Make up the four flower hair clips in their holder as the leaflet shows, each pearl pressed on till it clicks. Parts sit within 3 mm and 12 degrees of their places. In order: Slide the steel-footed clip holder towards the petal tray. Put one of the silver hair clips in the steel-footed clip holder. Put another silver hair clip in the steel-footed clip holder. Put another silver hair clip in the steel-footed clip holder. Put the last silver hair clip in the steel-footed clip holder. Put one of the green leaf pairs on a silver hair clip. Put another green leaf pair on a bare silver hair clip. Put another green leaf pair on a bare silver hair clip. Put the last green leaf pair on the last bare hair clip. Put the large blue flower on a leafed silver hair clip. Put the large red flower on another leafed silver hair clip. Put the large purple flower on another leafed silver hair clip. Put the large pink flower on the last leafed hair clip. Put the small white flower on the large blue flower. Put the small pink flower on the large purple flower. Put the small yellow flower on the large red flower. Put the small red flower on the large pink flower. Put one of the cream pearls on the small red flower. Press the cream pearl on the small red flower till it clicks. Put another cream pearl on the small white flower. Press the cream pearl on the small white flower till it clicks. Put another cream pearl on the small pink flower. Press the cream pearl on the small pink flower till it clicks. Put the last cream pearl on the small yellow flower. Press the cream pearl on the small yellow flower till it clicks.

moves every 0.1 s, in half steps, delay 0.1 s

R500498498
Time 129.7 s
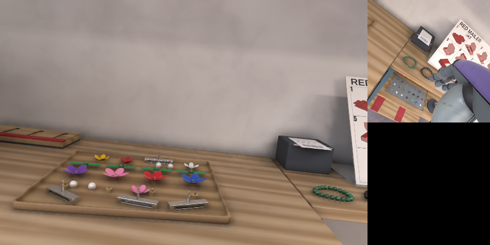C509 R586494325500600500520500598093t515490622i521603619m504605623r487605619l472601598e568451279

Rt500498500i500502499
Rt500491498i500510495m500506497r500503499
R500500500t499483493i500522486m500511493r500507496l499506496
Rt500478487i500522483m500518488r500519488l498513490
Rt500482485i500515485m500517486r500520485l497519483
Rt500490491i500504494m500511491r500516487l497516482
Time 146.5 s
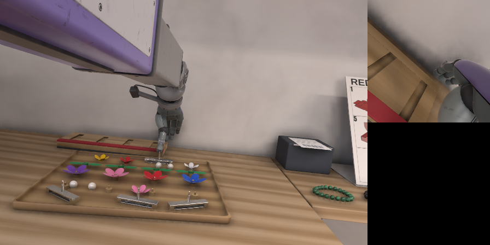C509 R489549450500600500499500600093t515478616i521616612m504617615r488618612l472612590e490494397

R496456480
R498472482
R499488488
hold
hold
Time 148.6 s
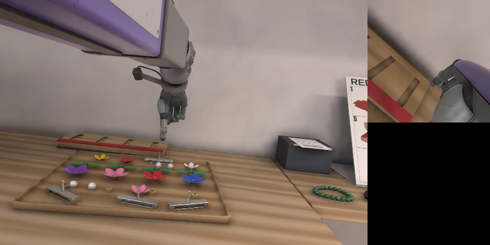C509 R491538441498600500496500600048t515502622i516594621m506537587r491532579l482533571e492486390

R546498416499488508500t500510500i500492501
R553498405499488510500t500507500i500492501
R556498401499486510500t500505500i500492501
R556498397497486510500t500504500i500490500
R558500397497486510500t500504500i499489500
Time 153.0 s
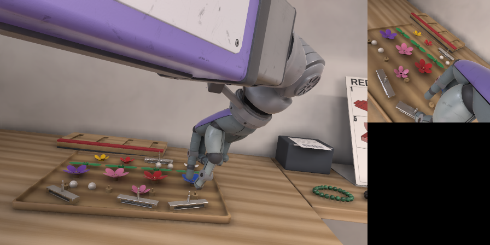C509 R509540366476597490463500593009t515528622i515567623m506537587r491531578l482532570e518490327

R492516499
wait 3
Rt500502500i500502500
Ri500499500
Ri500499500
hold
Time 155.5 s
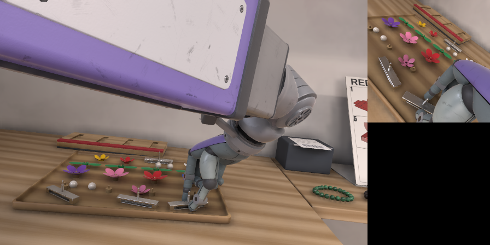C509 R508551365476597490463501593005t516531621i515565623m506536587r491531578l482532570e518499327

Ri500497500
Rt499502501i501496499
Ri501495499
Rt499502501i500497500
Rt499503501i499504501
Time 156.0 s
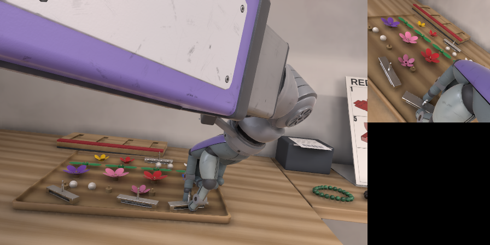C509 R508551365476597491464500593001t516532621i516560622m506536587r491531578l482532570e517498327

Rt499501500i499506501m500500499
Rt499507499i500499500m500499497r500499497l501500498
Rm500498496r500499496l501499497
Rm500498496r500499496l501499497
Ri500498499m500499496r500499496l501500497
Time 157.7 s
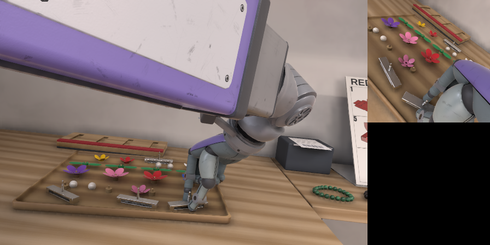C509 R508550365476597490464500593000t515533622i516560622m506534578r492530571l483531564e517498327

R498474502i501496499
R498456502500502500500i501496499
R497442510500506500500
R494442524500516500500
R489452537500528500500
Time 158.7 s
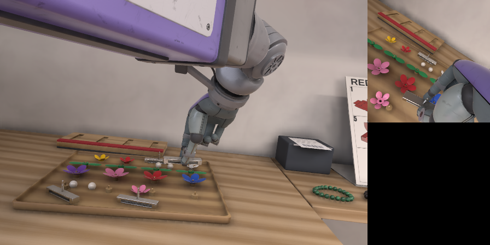C509 R504535378475597498493500600000t515536622i516562622m506534578r492530571l483531564e508486331

R483500555502540500500
R483500555500540500500
R483500555500540500500
R485500555502540498500
R485500555502540498500
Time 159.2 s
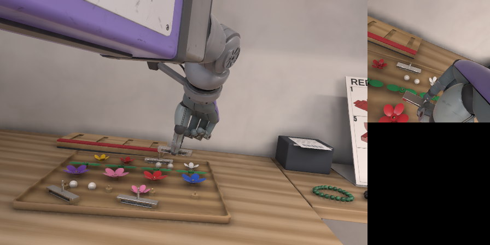C509 R500535393475597506527501596000t515536622i516562622m506534578r492530571l483531564e497485339

R483500555502540498500
R483500555500540500500
R483500555500540500500
R483500555500540498500
R483498555502540498500
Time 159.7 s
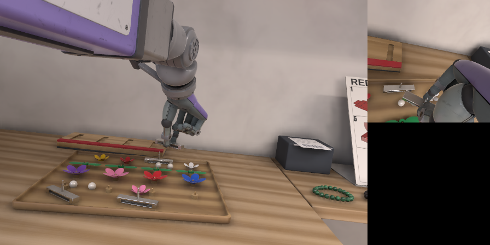C509 R496535407478597514558501582000t515536622i516562622m506534578r492530571l483531564e485486351

R483498557502540500500
R483498557502540500500
R483498555500540500500
R483498555500540500500
R485498555500540498500
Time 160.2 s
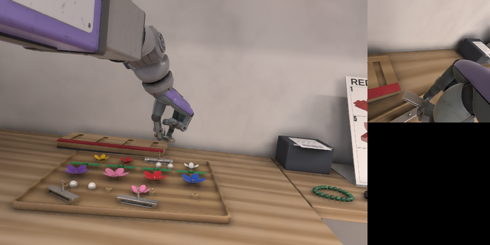C509 R492535421485597521582500557000t515536622i516562622m506534578r492530571l483531564e474486367

R483498555502538498500
R483498557502540500500
R483498555500540500500
R483500557500540500500t502505499i500495499
R483504553500536500500
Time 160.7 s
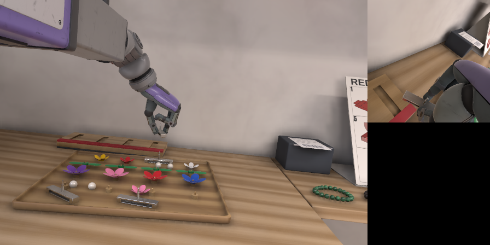C509 R488535434492596525595500530000t515536622i516562622m506534578r492530571l483531564e463486387

R485510551500534500500
R486516543500530500500
R491522535500526500500
R494526524500518500500
R497524514500510500500
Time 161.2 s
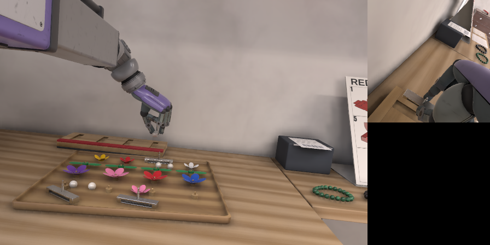C509 R485538447500597526600500501000t517536622i516562622m506534578r492530571l483531564e455489406

R498516504
R500506500500502500500
hold
hold
Rt500505498
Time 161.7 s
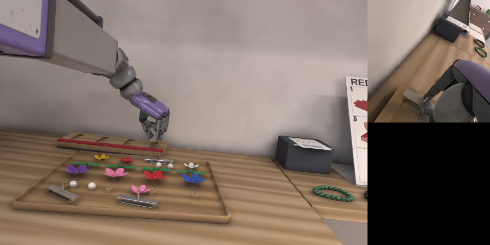C509 R484543450502597526600499493000t517536622i516562622m506534578r492530571l483531564e454493410

hold
hold
R502496496
hold
R502496496
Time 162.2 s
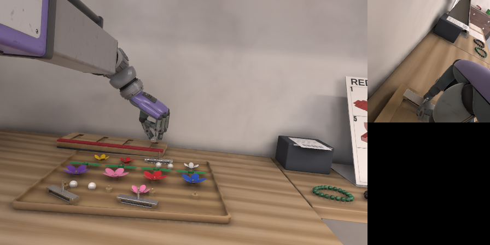C509 R484543450502597526600500493000t517537622i516562622m506534578r492530571l483531564e454493410

Rt499504499
hold
hold
R498500496500494500500
R496504496500490500500
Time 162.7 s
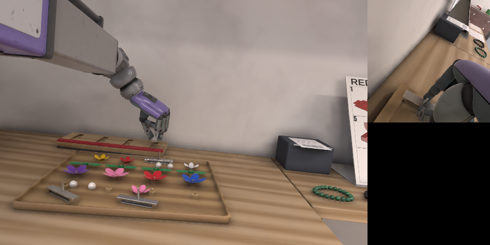C509 R484542450502597526600500494000t515536622i516562622m506534578r492530571l483531564e454493410

R496508496500492500500
R498510498502496500500
R500508498
R502506498
R502504498
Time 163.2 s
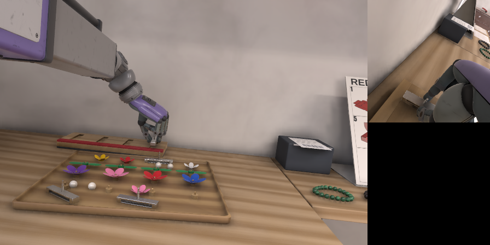C509 R483545449501597526600499498000t515536622i516562622m506534578r492530571l483531564e454495408

Rt501504499i501496499
R500500496t500501500i500499500r500500499
Rt500499500i500501500r500500499l500500499
Rr499500500l499500500
Rt500499500i500501500r499500500l500500501
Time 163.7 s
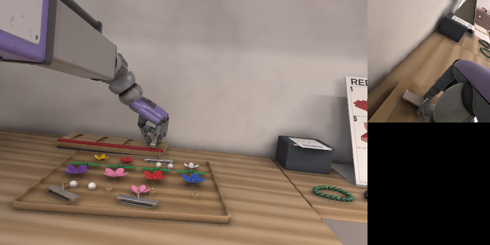C509 R483546449501596526600499498000t515535623i516563622m506534578r492530571l482531563e454496408

Rt500499500r500500501l501500501
Rt500497500i499503501r501500500l501500500
Rt500492500i499507501m500501503r500500502l501500502
Rt500491499i500507500m500501505r500501503l500500504
Ri500504500m500501505
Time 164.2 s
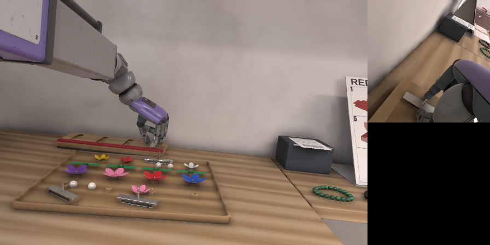C509 R483546449501596526600499498007t515529623i515568623m506535580r492530573l482531565e454496408

Ri500501500m500501505r500501503
Rt500499500m500501503r500501503l500501502
Rm500501502l501501502
Rl500502503
Rm500500501l500501502
Rm500500501
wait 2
R502488498
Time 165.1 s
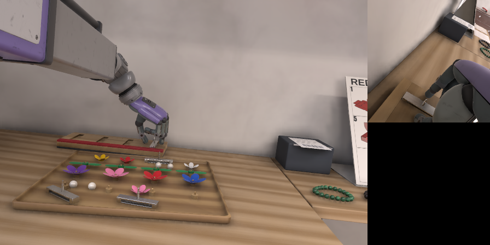C509 R483546449501596526600499498013t515525622i515570623m506536587r492531578l482532570e454496408

R502476496t500499500i500502500
R503462486496500500500t500495500i500505500
R507454470492498501500t500492500i500508500
R515456445484498501500t500490500i500510500
R521468422478498500500t500489500i500511500
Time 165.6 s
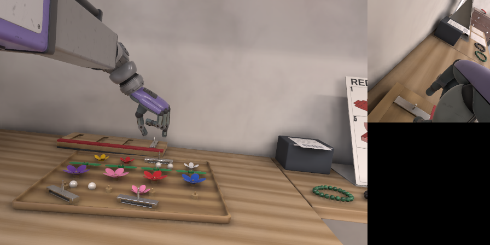C509 R484538446500597523600500499022t515519622i515577623m506536587r492531578l482532570e455490406

R522488410474496500500t500488500i500511499
R523502408474496502500t500488500i500511498
R521518422478498502500t500489500i500510498
R515528443484498501500
R509530467t500496500
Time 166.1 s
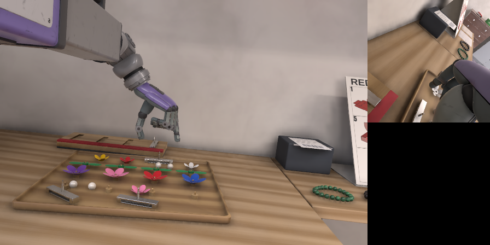C509 R489538425500600504600500502049t515501622i515594621m506536587r492531578l482532570e459486395

R504524482494500499500
R503514492i500501500
hold
hold
hold
R500510500
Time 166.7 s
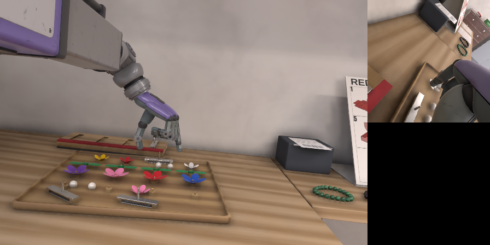C509 R490543422500600500600500502052t515499622i515596621m506536587r492531578l482532570e460491392

R498522502500498500500
R498528502
R500526500
R500520498
R500512498
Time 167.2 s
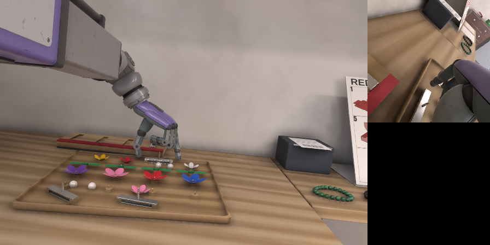C509 R489549422500600500600500503052t515499622i515596621m506536587r492531578l482532570e460495393

R500506498
R502504498
hold
hold
Rt500502500i500498500
Rt500505500i500495501
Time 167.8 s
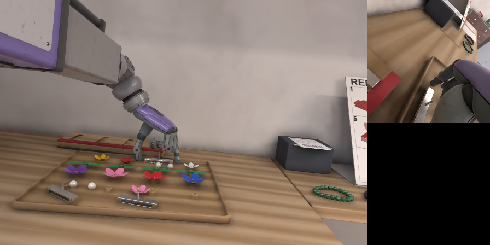C509 R489550422500600500600500503052t515499622i515596621m506536587r492531578l482532570e460497393

Rt500508500i500492502
Rt500504500
Rt500503500i500499500
Rt500499500i499500500
Rt500503500i500495501m500500499r500499498l501500500
Rt500505500i500493501m500498496r500499496l501499497
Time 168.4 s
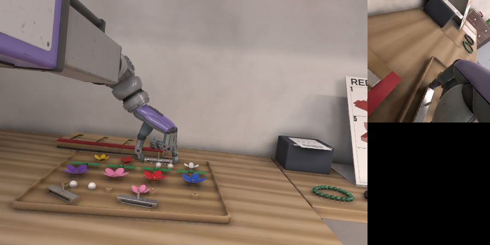C509 R489550422500600500600500503043t515505622i515589622m506536587r492531578l482532570e460497393

Ri500493501l501499496
Rt500507500i500493501m500498496r500499496l501499496
Rm500498496r500499496l501499496
Ri500495501m500498496r500499496l501500497
Rm500499496r500499496l501500498
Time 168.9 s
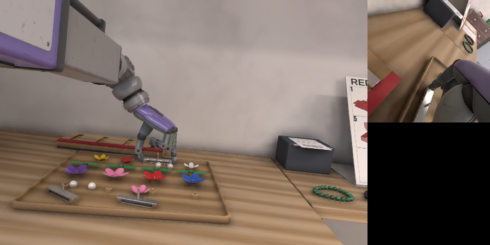C509 R489550422500600500600500503040t515505622i515586623m506534581r492530573l483531565e460497393

hold
R500496498m500500498r500500497l501500499
R500492498m500500498
R500488498
R500486498
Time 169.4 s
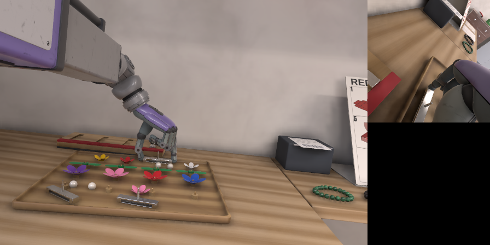C509 R489550422500600500600500503039t515505622i515586623m506533577r492529570l483531562e460497393

R502478498
R502468498
R500458502502496500500
R493454505502488500500
R487454513500478500500
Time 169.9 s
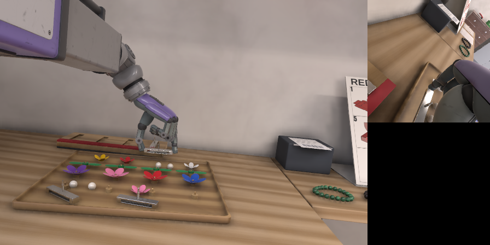C509 R489544423500600500600500504039t515505622i515586623m507533576r492529569l483531561e460491393

R482462518500468500500
R480474524500464500500
R480480524500462500500
R479486526502462500500
R480490524502460500500
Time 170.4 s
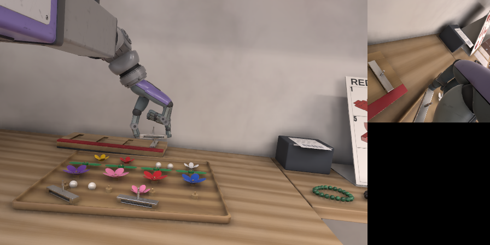C509 R484536429500600500595500532039t515505622i515586623m507533576r492529569l483531561e458485391

R480494524502460500500
R478496524500460500500
R480498524500462500500
R480498524502462500500
R480498524502462502500
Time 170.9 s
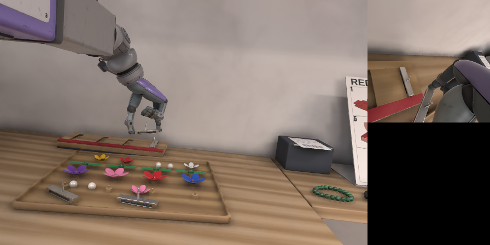C509 R479535435501600500579500562039t515505622i515586623m507533576r492529569l483531561e457484390

R478498524502460502500
R479498526502460500500
R480498524502460500500
R480498524500462500500
R478500524500462502500
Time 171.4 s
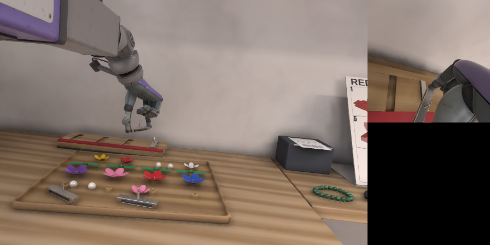C509 R473535442501600500553499585039t515505622i515586623m507533576r492529569l483531561e459484391

R478502526500460502500
R477504526502460502500
R480508524502462500500
R482512520502466500500
R486516519500470502500
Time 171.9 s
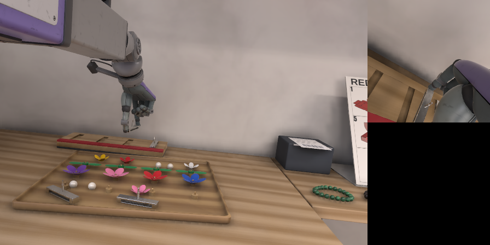C509 R467537449501600500523500597039t515505622i515586623m507533576r492529569l483531561e462485395

R489518515500476502500
R491518511500482500500
R494518503502488500500
R498514500
R500506498500498502500
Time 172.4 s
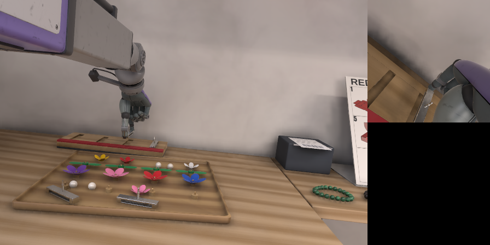C509 R465542452500600500506500600039t515505622i515586623m507533576r492529569l483531561e464489399

hold
hold
R500500498
R500504498502502500500
R502508498
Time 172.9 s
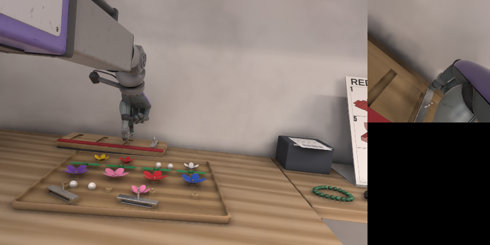C509 R465543452500600500505500600039t515505622i515586623m507533576r492529569l483531561e465490399

R502508496
R502508496
R500506498
R500504498
R500502498t501505500i500496500r500500498
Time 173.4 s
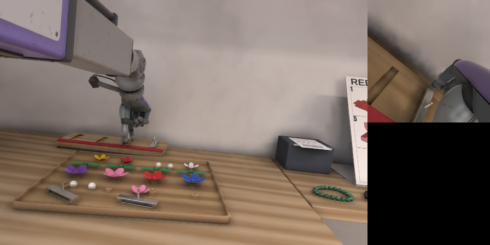C509 R465545452500600501506499600039t515505622i515586623m507533576r492529569l483531561e464493399

Rt500502500i500499500r500500499
Rt500499500i500501500r500500501
Rr500500501
Rt500499500i500501500r499500500
Rt500499500i500501500r500500499
Rt500497500i500503500
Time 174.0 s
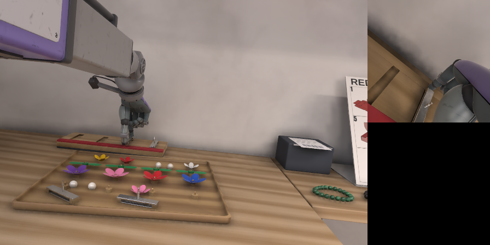C509 R465546452500600501506499600041t515504622i515588622m506533576r492529570l483531562e464493399

Rt500494500i500508499m500501503r500500502l500500502
Rt500493500i500508498m500502507r499501503l499501505
Rt500496500m500503508r499501506l499501505
Rt500499500m500502506r499501503l500501505
Rt500501500m500502504r500501503l500500504
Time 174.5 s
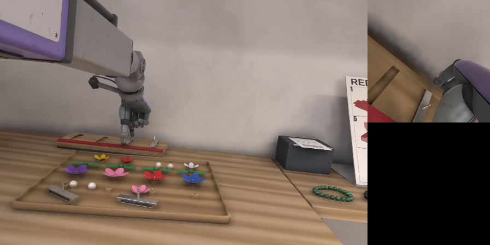C509 R465546452500600501506499600053t515497622i515596621m507534581r492530573l483531564e464493399

Rr500501502l500501502
Rl500501502
Rr500500501l500501502
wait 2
R502488498
R500478496
R499466488500506500500
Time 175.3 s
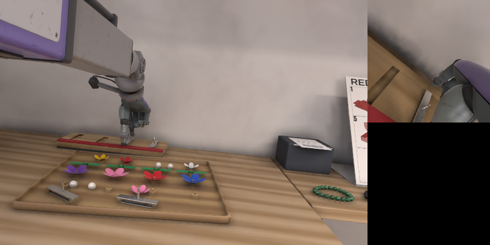C509 R465545452500600501506499600054t515497622i515597620m506536586r491531578l482532570e464493399

R498458476500514500500t500501500i500498501
R497458464500524500500i500499500
R496468453500530500500t501511501i501490502m500499499r500500498l501500499
R495480445500536500500t500501500i500499500m500500501r500500499l500500501
R494486439500538500500t500501500i500499500m500500501
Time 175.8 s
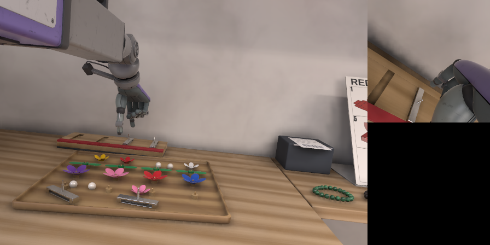C509 R464537446500600501520499598050t515500622i515593621m506536586r491531578l482532570e460486392

R494492437500540500500i500503499
R494496437498540500500i500501500
R494500437498542500500
R494500437500542500500
R494500437500540500500
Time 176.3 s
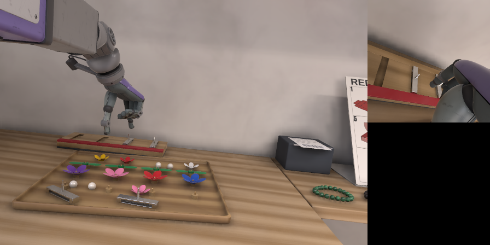C509 R462535433500600501549499587049t515501622i515594621m506536587r492531578l482532570e451484380

R494498439498540500500
R494498439498540500500
R494498439498540500500
R494500437498540500500
R494500439498540500500
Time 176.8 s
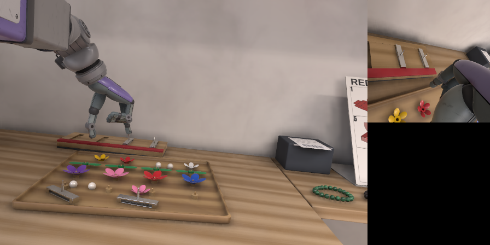C509 R461535418500600501576499566049t515501622i515594621m506536587r492531578l482532570e443484370

R494500439498540500500
R494500437498542500500
R494500437498542500500
R494500439498540500500
R496498439498540500500
